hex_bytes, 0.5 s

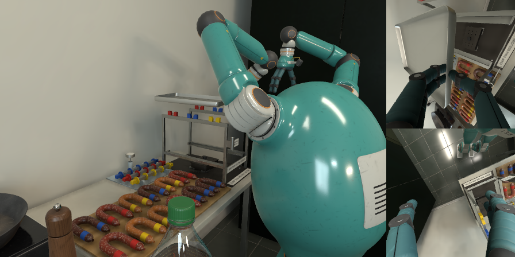R 417 102 1244, 0 100 0, -83 0 -55, 126, tips 0 -75 146, 12 74 147, -12 74 147. L 149 152 1148, -61 74 30, 66 68 -33, 0, tips 0 4 143, 12 -10 147, -12 -10 147. Base. Camera 504, 0 23 97, 100 -1 0

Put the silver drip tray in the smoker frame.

8008008008008008000008008008008008008008008008009F29F27E780B90F924FFF80080080080080F7F380080E7F2800800800
